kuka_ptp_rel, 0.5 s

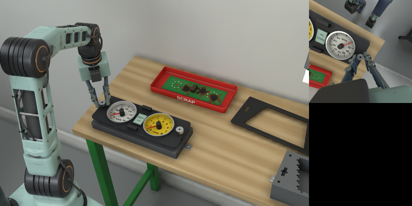R joints -25 8 -3 115 1 57 152, 397 150 58, -1 0 -100, -76 65 1, 24. Torso joints 256. Base. Camera -358 -755 1163, 53 47 -70, 59 -80 -9

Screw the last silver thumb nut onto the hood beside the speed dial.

PTP_REL {A1 2.60, A2 -0.17, A3 3.12, A4 0.15, A5 -0.94, A6 -0.22, A7 -32.92}
GRIP(36.2)
